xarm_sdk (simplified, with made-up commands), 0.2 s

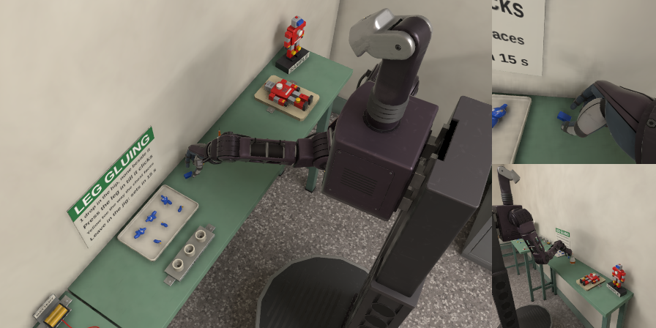R 523 -15 32, 20 33 -92, 85 -52 0, 15, tips 13 20 105, 13 59 106, 6 36 63, -9 34 56, -18 33 50. Base. Camera -13 645 1228, 27 -51 -81, -88 -47 0
arm.set_servo_cartesian([523.4, -15.3, 32.1, -179.9, -22.7, 58.4])
arm.set_gripper_position(160)
arm.move_thumb(12.7, 19.7, 104.8)
arm.move_index(13.2, 58.6, 105.7)
arm.move_middle(5.7, 36.3, 62.6)
arm.move_ring(-8.7, 34.1, 55.5)
arm.move_little(-18.2, 32.6, 49.8)
base.move(0.0, 0.0, 0.0)

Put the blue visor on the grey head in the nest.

arm.set_servo_cartesian([530.5, -10.3, 18.6, -179.9, -22.7, 58.3])
arm.set_gripper_position(151)
arm.move_thumb(12.8, 21.1, 104.3)
arm.move_index(13.2, 57.2, 105.2)
arm.move_middle(5.6, 36.2, 62.6)
arm.move_ring(-8.8, 34.2, 55.6)
arm.move_little(-18.0, 32.6, 49.6)
